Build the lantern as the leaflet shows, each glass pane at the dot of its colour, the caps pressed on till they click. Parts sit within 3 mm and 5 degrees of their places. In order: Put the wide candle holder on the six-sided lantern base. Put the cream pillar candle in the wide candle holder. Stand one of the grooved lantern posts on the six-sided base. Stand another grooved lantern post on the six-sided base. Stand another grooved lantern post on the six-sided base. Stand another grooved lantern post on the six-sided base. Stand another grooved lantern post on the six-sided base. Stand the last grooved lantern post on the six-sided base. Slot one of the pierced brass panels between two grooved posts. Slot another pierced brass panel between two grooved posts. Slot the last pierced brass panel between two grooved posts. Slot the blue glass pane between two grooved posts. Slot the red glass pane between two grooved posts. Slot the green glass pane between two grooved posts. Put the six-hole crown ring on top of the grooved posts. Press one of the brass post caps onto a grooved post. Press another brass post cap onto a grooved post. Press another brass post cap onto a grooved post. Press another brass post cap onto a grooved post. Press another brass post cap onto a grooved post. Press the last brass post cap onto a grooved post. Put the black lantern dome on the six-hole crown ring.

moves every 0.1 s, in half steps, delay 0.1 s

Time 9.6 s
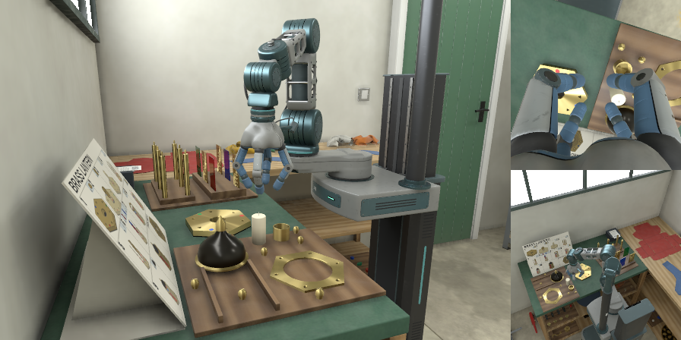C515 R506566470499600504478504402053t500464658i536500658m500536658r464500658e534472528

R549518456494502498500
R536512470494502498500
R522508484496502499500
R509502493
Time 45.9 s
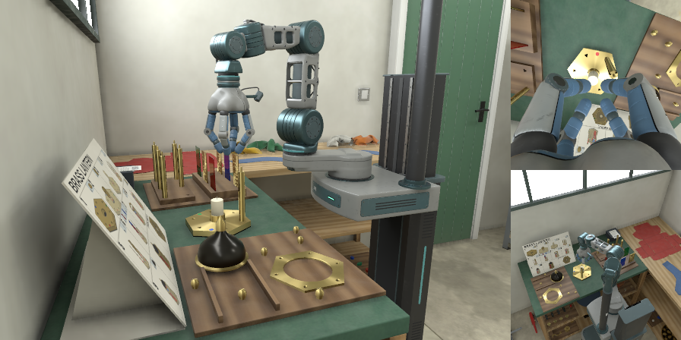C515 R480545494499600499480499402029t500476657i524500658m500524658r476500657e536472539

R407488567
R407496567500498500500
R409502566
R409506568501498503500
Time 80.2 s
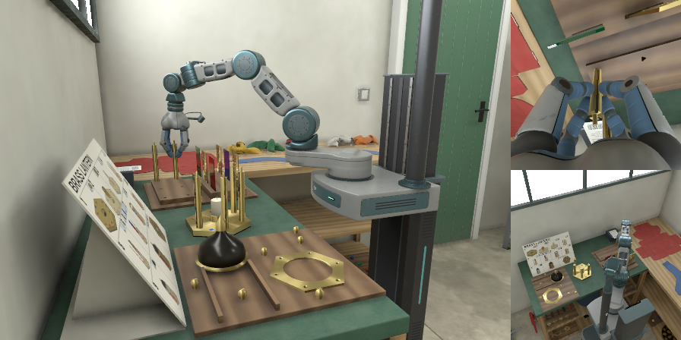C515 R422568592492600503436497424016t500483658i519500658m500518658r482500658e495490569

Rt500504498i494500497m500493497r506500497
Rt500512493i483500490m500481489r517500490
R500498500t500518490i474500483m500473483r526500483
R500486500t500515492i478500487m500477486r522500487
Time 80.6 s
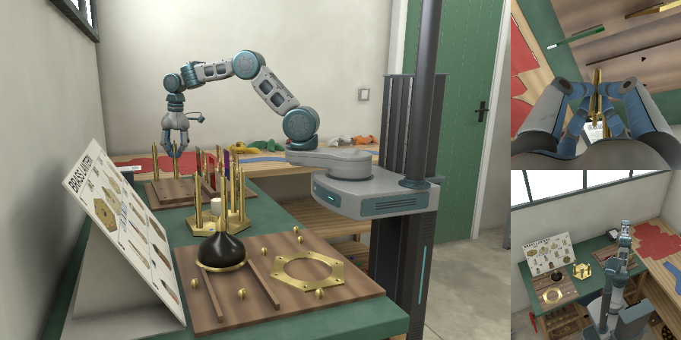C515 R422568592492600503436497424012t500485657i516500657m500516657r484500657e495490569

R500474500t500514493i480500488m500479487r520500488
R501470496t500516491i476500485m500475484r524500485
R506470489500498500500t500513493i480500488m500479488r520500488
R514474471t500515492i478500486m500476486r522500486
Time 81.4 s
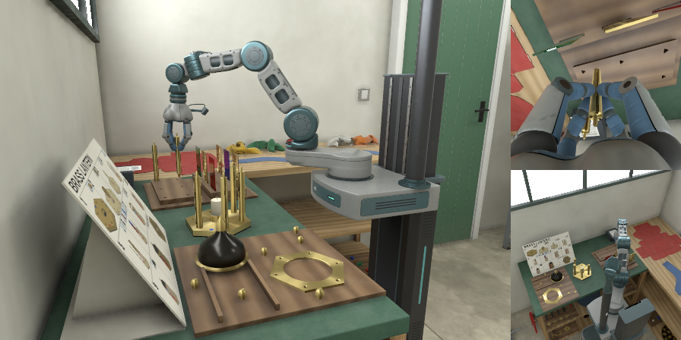C515 R429560580492600503436497423011t500485656i516500656m500515657r485500657e502483564

R549484401498502499500t500520488
R550488403499504497500
R549492403499504497500m500469479
R549498403
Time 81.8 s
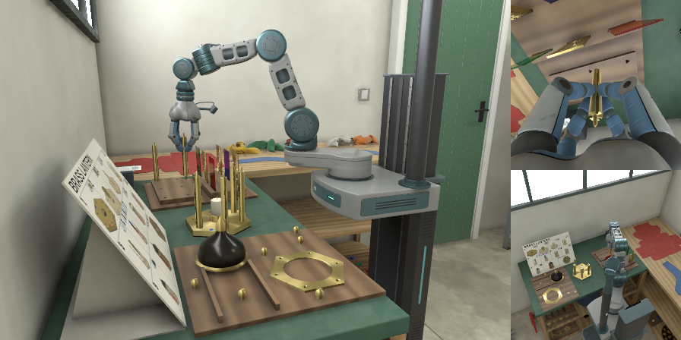C515 R439557559492600503435497424011t500485656i516500656m500515657r485500656e513476554

R548504404499502497500
R548510404
R549512403499502497500
R551512401
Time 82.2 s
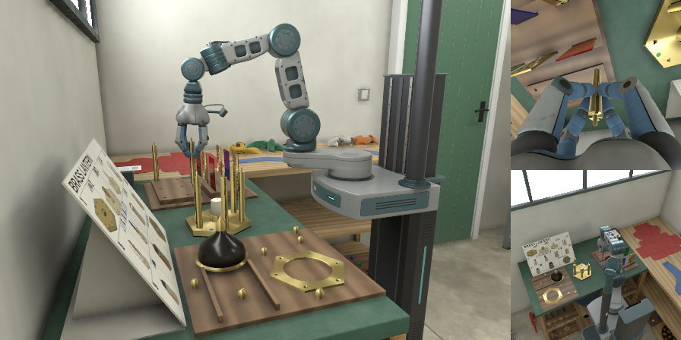C515 R449559538493600503434497425011t500485656i516500656m500515657r485500656e522473547

R549508403
R549508403499496497500
R547508406499494497500
R541510417501494498500
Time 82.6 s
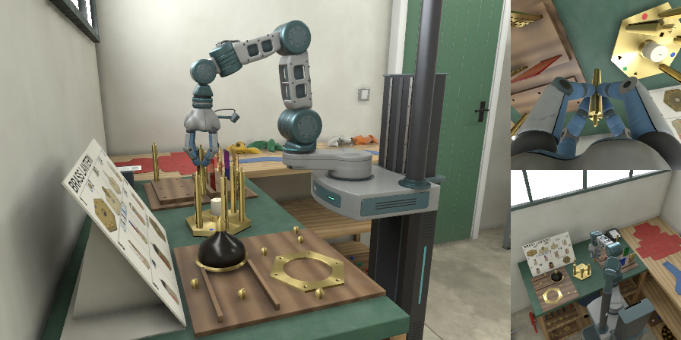C515 R461561515494600503435498424011t500485656i516500656m500515657r485500656e528472538

R531512435500494500500
R520514460
R510512482
hold
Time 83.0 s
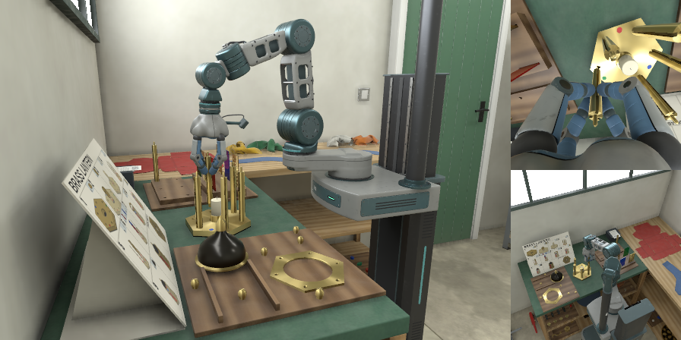C515 R466564506493600503437498422011t500485656i516500656m500515657r485500656e529472535

hold
hold
hold
hold
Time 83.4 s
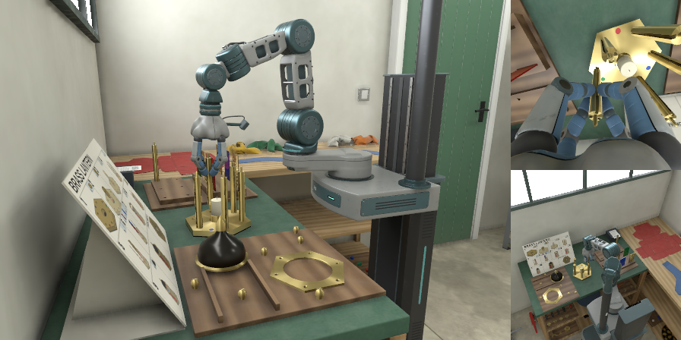C515 R466565505494600502437498422011t500485656i516500656m500515657r485500656e529472535

R500500500
R499504502
R501508503498498499500
R501510503
R499510502
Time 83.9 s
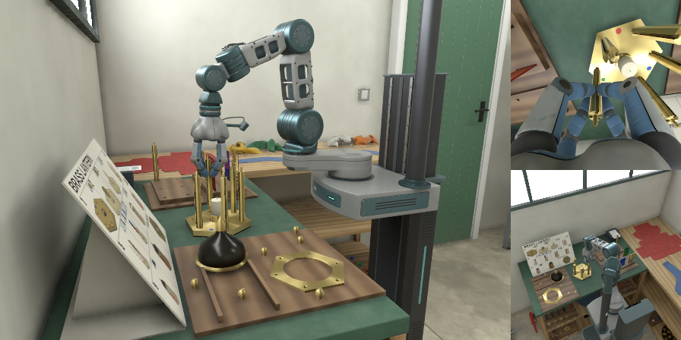C515 R466566505494600502438498422011t500485656i516500656m500515657r485500656e529472535

R500510500
R500510500
R502510501
R500510500
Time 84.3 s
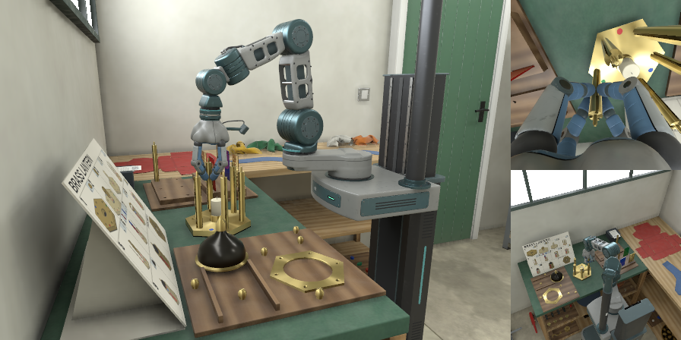C515 R466569506494600501438497422011t500485656i516500656m500515657r485500656e527472534

R500510500
R500510500
R500510500
R502510501
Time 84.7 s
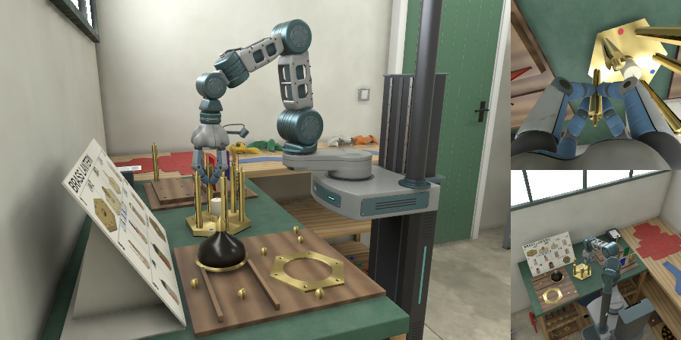C515 R466571505494600501438497422011t500485656i515500656m500515657r485500656e526472534

R500498500
Rt500519489i470500479m500469478r530500479
hold
hold
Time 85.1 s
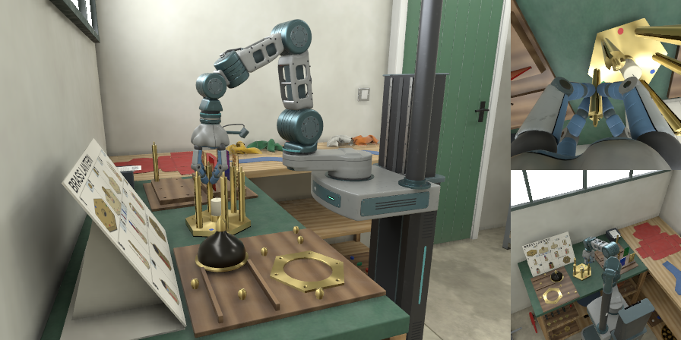C515 R466571505494600501438497422011t500485656i515500656m500515657r485500656e527472534

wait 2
R500500500t500516491i475500484m500474483r525500484
Rt500506497i490500495m500489495r510500495
Rt500499500i501500500m500501500r499500500
Rt500497500i503500500m500503500r497500500
Rt500497500i503500500m500503500r497500500
hold
Rt500497500i503500500m500503500r497500500
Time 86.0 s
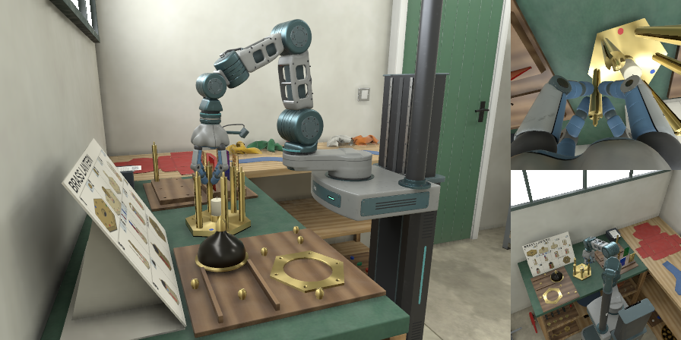C515 R466571505494600501438497422018t500482656i519500657m500519657r482500657e527472534

R502488501t500497500m500503500r497500500
R502474501t500497500i503500500m500503500r497500500
R500456500t500498501r497500501
R498442499t500498501i502500501m500502501
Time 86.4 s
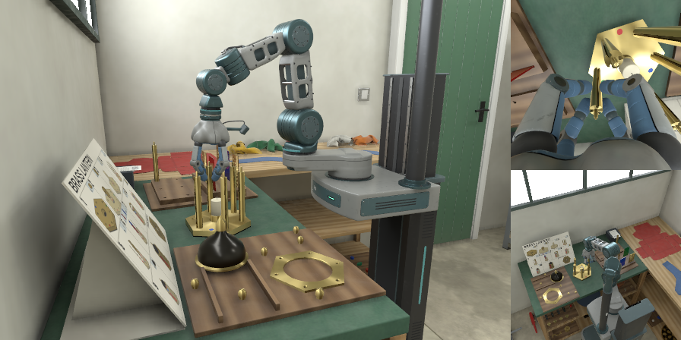C515 R466567506494600501438497422025t500478656i522500657m500522657r478500657e528472534

R497434503
R495434509500502500500m500501500r499500500
R484442522500506500500
R472450537500510500500
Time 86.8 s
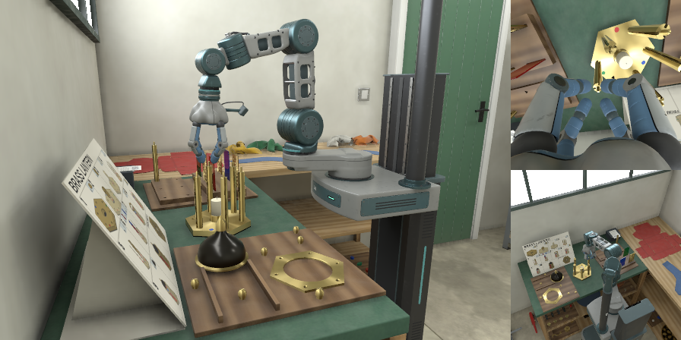C515 R464552508493600501436497423027t500477657i524500658m500523657r477500657e532471537

R457460557499512502500
R445468574499516504500
R437476584499518504500
R434482585501516504500
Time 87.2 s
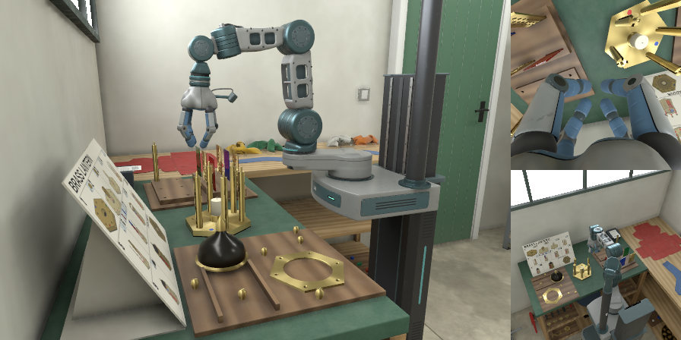C515 R455545520492600501430495429027t500477657i524500658m500523657r477500657e530472539

R434488587501516504500
R434494587500514506500
R433500589500512506500
R432504586500512506500
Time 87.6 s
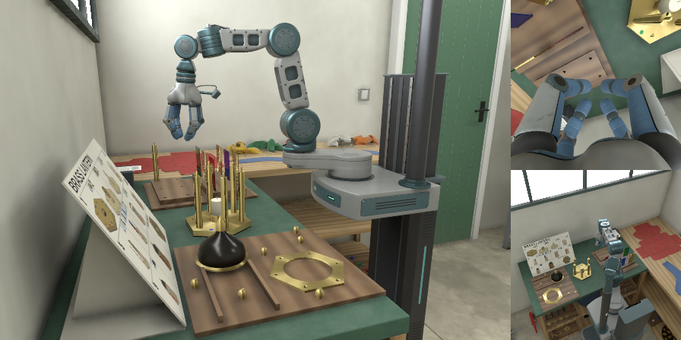C515 R439543541489599502422492438027t500477657i524500658m500523657r477500657e518474545

R432508586500512506500
R434510587500510506500
R434510587502508507500
R434512587502510507500
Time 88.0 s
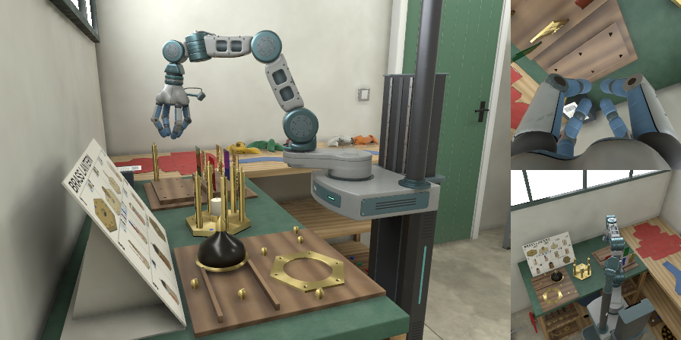C515 R425544559486599503418489444027t500477657i524500658m500523657r477500657e506479551

R434512587502510507500
R434514587500508506500
R438514580501506504500
R445516572501506504500
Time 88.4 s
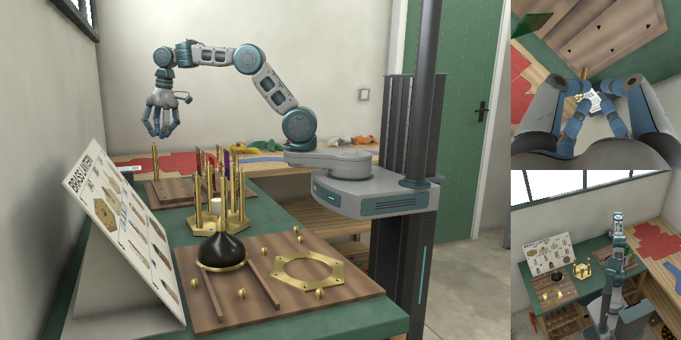C515 R413547576483598504415487449027t500477657i524500658m500523657r477500657e496486558

R459516551501506504500
R474514533
R487506513
R495502502
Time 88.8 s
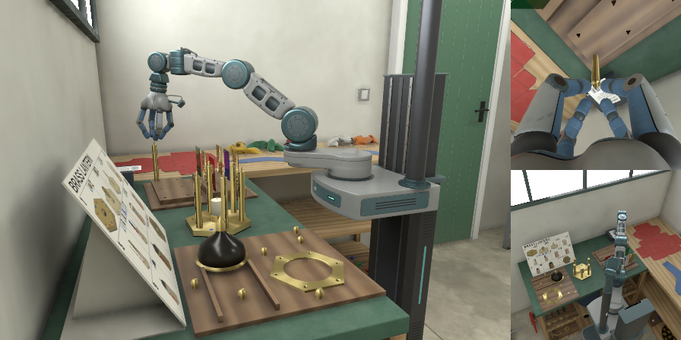C515 R405550586482598504414486451028t500477657i524500658m500523657r477500657e486498565

hold
hold
R500508500502500501500
R501518498
R499532496502502501500
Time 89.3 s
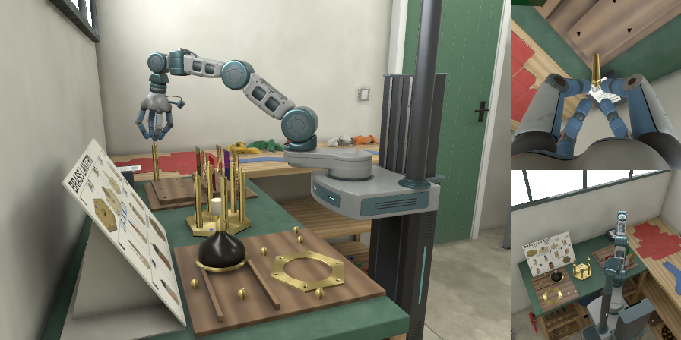C515 R405551586481598505414486451027t500477657i524500658m500523657r477500657e486497564

R499544497
R500550500
R502544501
R500532500
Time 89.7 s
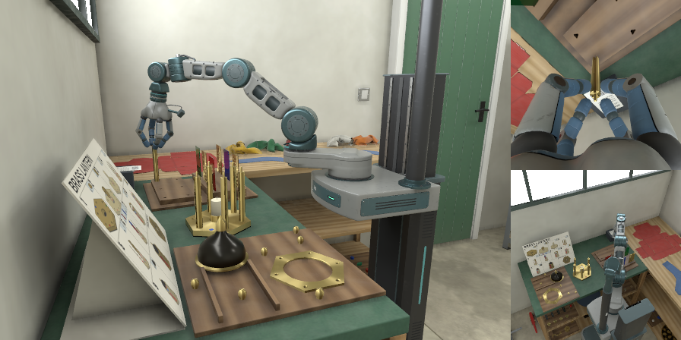C515 R405559585481598506413486452027t500477657i524500658m500523657r477500657e487496563

R500522500t500505500i494500500m500495500r506500500
R500512500m500490500r510500500
R500504500t500505500i494500500m500495500r505500500
Rt500505500i494500500m500495500r505500500
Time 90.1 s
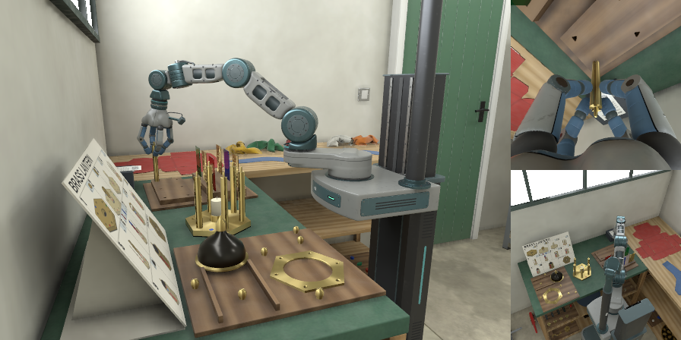C515 R405565586481598506413486452020t500480657i520500658m500519657r481500658e487496563

Rt500501500i498500499m500498499r502500499
Rt500509494i484500491m500484491r517500491
R500502500t500518489i472500482m500472482r529500482
R500498500t500519488i470500480m500470480r530500480
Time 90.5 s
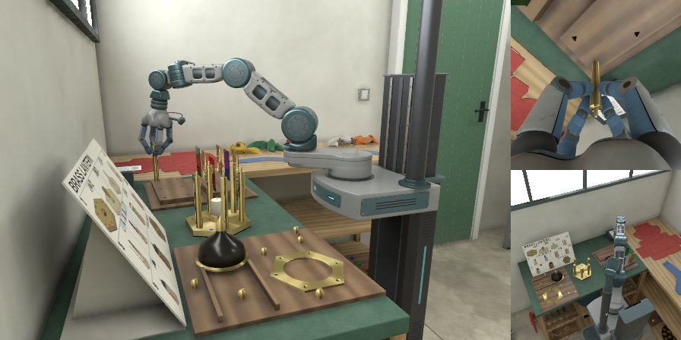C515 R405565585481598506413486452014t500483657i517500658m500516657r484500657e487496563

R500486500t500520488i468500478m500469479r532500478
R500476500t500521487i467500476m500467477r533500476
R503470499i466500475m500467476r534500475
R505470493500498500500t500521487m500466476
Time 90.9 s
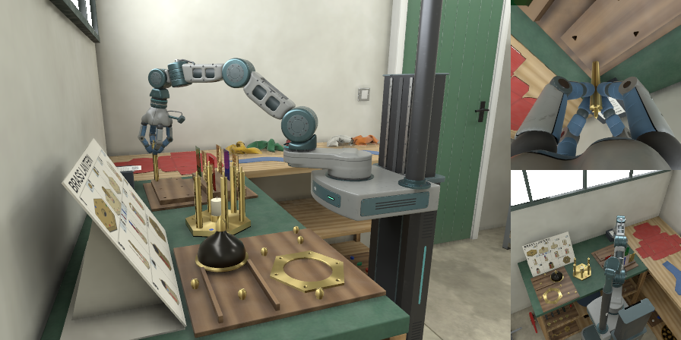C515 R405563585481598506413486452012t500484656i516500657m500515656r485500657e487496563

R513474475500494500500i465500475
R525478453500490500500t500522487m500466475r535500474
R539482429500484500500
R547482415501478498500e551450469
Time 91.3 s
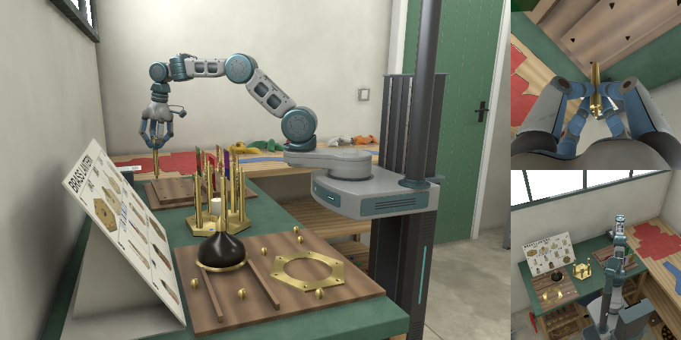C515 R408558580481598505415486449012t500484656i516500657m500515656r486500657e490492561

R551484408501474498500
R551484408499472497500
R552486406499470496500
R550490403499470496500
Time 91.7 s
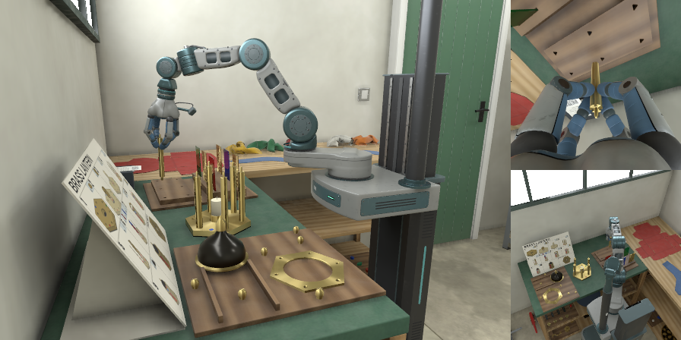C515 R419554559481598501428487432011t500484656i516500657m500515656r486500657e504480552

R552496406499468496500
R551500408499466497500
R551504408501466498500
R550506405501466498500
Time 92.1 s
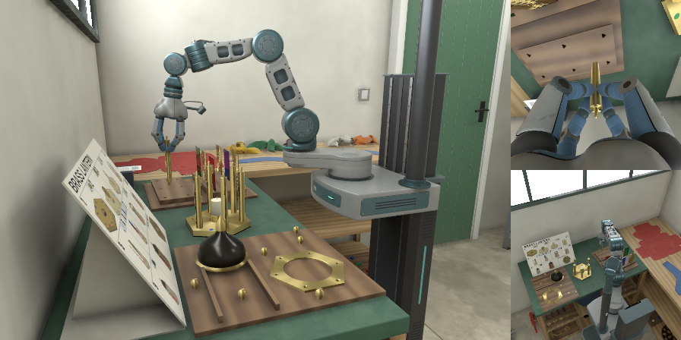C515 R429554541482598498443488419012t500484656i516500657m500515656r486500657e511476547

R550506405499466496500
R552508406499464496500
R551508408501464498500
R552508406501464498500
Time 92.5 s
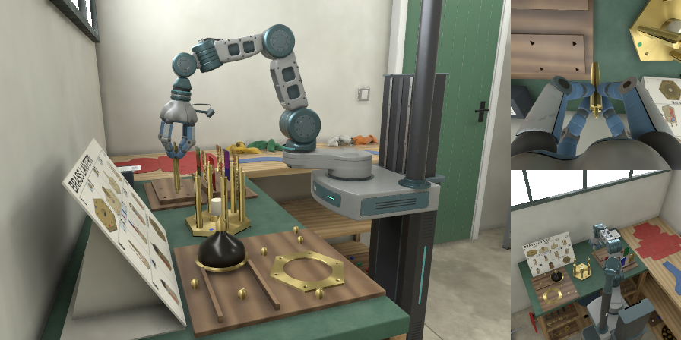C515 R439556521485599494465489407011t500484656i516500657m500515656r486500657e517474541

R549508407499466497500
R548510409499468497500
R542512421501474498500
R534512438500480500500
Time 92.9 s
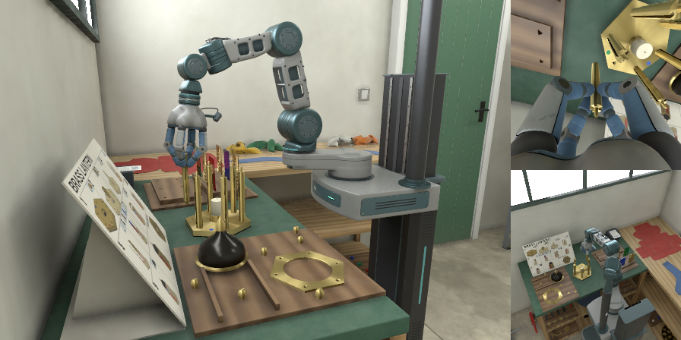C515 R450558501488599491490490401011t500484656i516500657m500515656r486500657e521473536

R521512463498488499500
R510510482498494499500t500521488m500467476
R504506495
hold
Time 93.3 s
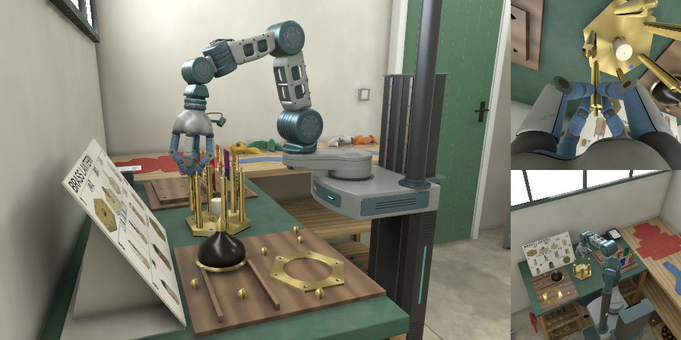C515 R455561492489599489500489401012t500484656i516500657m500515656r486500657e521473533

hold
hold
R499500502
R500504500498500499500
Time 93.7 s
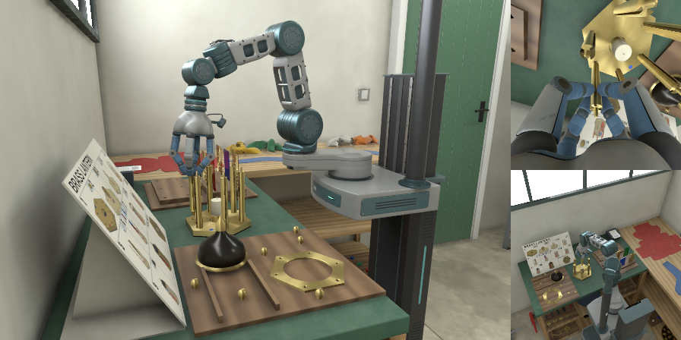C515 R455561492489599489500489401012t500484656i516500657m500515656r486500657e521473533

R500508500
R499510502497500501500
R500510500
R500508500
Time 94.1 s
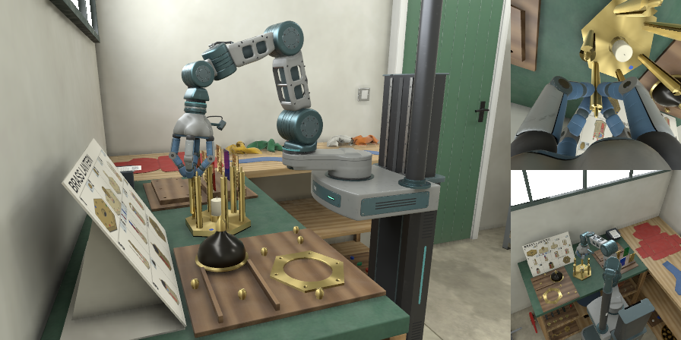C515 R455563492489599488500488401012t500484656i516500657m500514656r486500657e521473533

R500510500
R500510500
R502510501
R500510500
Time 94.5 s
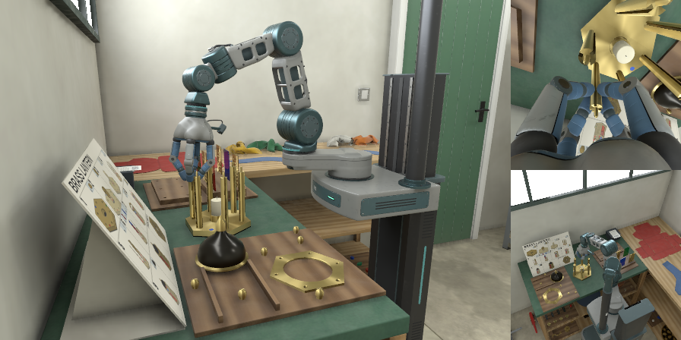C515 R455566492489599488500488401012t500484656i516500657m500514656r486500657e520474532

R500510500
R500510500
R502510501
R500498500
